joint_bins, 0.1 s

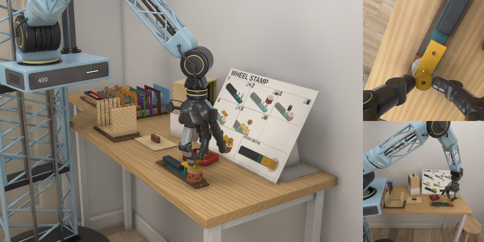R joints 11 50 27 95 -32 42 -70, 765 98 88, 0 0 -100, -20 98 0, 22, tips 0 -24 175, 30 100 174, 0 22 178, -30 101 174. Torso joints 611. Base. Camera 1678 -856 609, -68 67 -30, 70 71 0

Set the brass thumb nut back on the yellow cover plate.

128 128 128 128 128 128 128 13 128 128 128 128 128 128 128 128 128 128 127 128 128 128 128 128
